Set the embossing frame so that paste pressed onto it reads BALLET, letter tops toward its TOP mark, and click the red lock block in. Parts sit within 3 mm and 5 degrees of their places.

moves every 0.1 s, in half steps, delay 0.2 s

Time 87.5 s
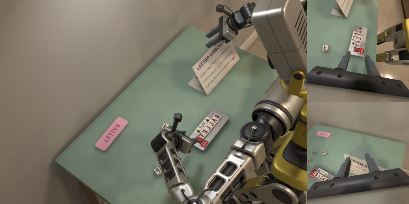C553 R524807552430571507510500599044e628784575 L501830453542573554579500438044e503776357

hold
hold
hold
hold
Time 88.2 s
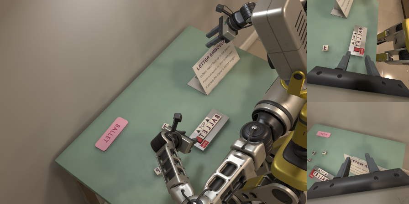C553 R524807552430571507510500599044e628784575 L501830453542573554579500438044e503776357

done
